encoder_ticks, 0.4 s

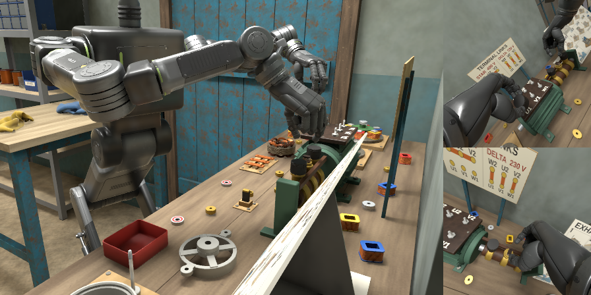R joints 85 2 -70 74 -124 72 -123, 555 148 202, -9 26 -96, 95 31 0, 15, tips 15 26 124, 15 68 125, 6 43 74, -10 41 66, -21 39 60. L joints 139 104 -117 133 73 -57 29, 400 361 251, 32 -11 -94, -94 12 -33, 24, tips 15 -26 124, 24 -66 125, 6 -66 125, -10 -42 56, -22 -42 51. Torso joints 269. Camera 1002 -451 414, -74 60 -32, 63 78 1
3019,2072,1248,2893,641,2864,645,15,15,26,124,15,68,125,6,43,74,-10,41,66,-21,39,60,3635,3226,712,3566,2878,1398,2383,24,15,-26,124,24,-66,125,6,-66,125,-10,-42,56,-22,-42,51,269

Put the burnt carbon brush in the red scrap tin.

3008,2060,1237,2871,630,2843,642,15,16,25,125,15,69,125,6,43,75,-10,41,66,-21,39,60,3632,3241,717,3555,2912,1407,2330,10,17,-45,119,23,-57,123,6,-58,122,-10,-42,56,-22,-42,51,269
